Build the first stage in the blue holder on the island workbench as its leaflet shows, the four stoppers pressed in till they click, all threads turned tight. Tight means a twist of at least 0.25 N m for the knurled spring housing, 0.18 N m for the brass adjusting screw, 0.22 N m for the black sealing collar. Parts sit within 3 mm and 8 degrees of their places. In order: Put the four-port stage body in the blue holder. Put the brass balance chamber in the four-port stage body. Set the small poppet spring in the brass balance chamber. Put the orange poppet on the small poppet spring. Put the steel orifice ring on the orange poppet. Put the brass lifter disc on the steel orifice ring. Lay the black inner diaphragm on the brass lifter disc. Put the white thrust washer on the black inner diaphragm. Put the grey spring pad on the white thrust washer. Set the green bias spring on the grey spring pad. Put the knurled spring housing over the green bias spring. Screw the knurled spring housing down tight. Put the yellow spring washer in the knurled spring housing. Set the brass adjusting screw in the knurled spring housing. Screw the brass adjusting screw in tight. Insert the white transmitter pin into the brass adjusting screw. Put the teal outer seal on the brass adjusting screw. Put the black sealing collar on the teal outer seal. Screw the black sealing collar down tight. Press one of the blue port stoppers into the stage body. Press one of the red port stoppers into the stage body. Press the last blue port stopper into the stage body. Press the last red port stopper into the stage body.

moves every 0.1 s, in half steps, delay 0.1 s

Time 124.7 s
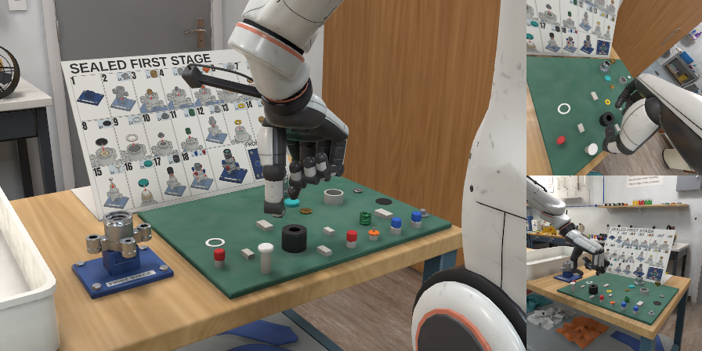C519 R512587454499600499536501593029t522529660i524597657m509562605r486557594l469555585e541474336

R606524525t502512494i501489499
R606524525i501488500
R601524525501500498500t501506500i501490501
R594526522t500506500i500495500
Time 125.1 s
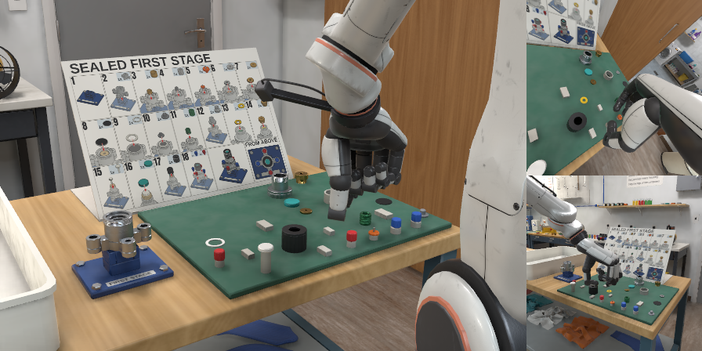C519 R532592459499600499536501593012t524541655i525585657m509562605r486557594l469555585e541474338

R573528518502500497500t500508500i500497500
R545528511t500509500
R521516505t500498499i500497499r500500499
Rt500498499i501496498m500500496r500500496l501501497
